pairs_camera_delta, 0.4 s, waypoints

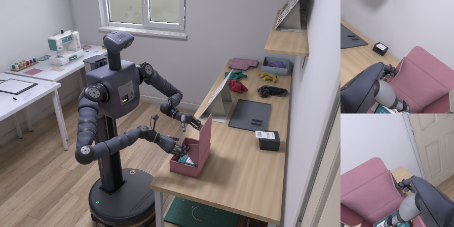R 64 164 1529, 78 19 60, 49 42 -76, 87, tips 15 -6 125, 21 95 127, 5 98 125, -13 99 122, -28 100 105. L 127 86 1663, 28 74 -61, -96 15 -25, 86, tips 15 2 125, 20 -101 125, 4 -99 125, -13 -99 122, -27 -98 106. Base. Camera 1085, -1 -87 -50

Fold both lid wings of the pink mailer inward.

R: position x=+10 y=-9 z=+16 rotation rx=-0.1 ry=-7.6 rz=-4.3 grip=-1 thumb thumb_x=+0 thumb_y=+0 thumb_z=+0 index index_x=+1 index_y=+0 index_z=-1 middle middle_x=+0 middle_y=+0 middle_z=+0 ring ring_x=+0 ring_y=+0 ring_z=+0 little little_x=-1 little_y=+0 little_z=+0 | L: position x=-4 y=+10 z=-17 rotation rx=+0.5 ry=+7.6 rz=+4.2 grip=+3 thumb thumb_x=+0 thumb_y=+4 thumb_z=-1 index index_x=+1 index_y=+1 index_z=+0 middle middle_x=+0 middle_y=+0 middle_z=+0 ring ring_x=+0 ring_y=-1 ring_z=+0 little little_x=+0 little_y=-2 little_z=-1 | base forward=+0 left=+0 turn_left=+0.0
